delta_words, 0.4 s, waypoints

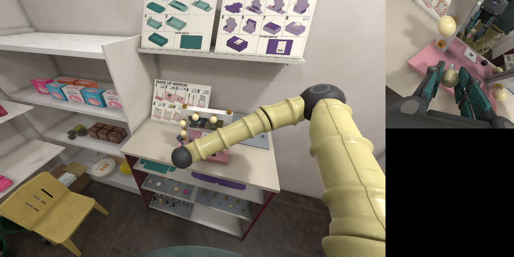R -9 587 555, 13 61 78, 97 -23 2, 32. Base. Camera 676, 0 63 78, 100 0 0

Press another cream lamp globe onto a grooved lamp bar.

R left 47 down 19 away 41 tipaway 5 cw 12 tipleft 11 close 32
